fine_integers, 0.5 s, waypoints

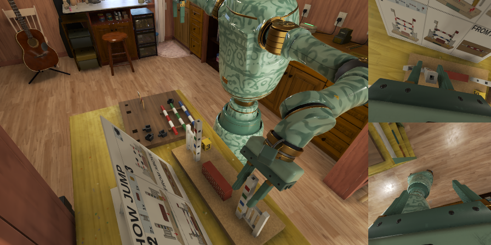R 337 -237 287, 0 0 -100, 0 -100 0, 110. L 472 675 143, 47 9 -88, 19 -98 0, 37. Base. Camera 675 860 559, -24 -72 -65, -95 32 -1
33657,-23680,28651,31416,7,-8,11000,47180,67536,14260,-29876,-2905,-7599,3719,0,0,0

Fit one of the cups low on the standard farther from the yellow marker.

33669,-23688,28631,31417,7,-4,11000,44477,66883,19336,-29981,-2797,-7517,4019,-9,-11,-1
